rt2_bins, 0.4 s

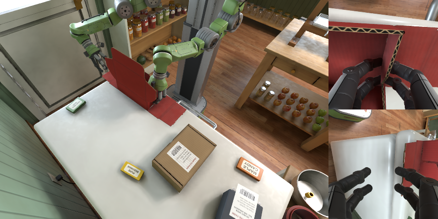R 538 -319 880, 3 75 -66, 2 66 75, 44, tips 19 -30 147, 18 30 146, -18 30 146, -18 -30 146. L 559 107 913, 20 0 -98, 1 100 1, 0, tips 18 5 145, 18 -7 146, -18 -5 143, -18 7 144. Base. Camera 1011 468 1623, -49 -32 -81, -61 79 5

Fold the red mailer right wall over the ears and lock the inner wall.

0 127 129 127 129 128 126 160 128 126 128 128 130 128 128 130 128 128 126 128 128 129 128 128 128 128 255 128 128 128 128 128 128 128 128 128 128 128 128 128 128 128
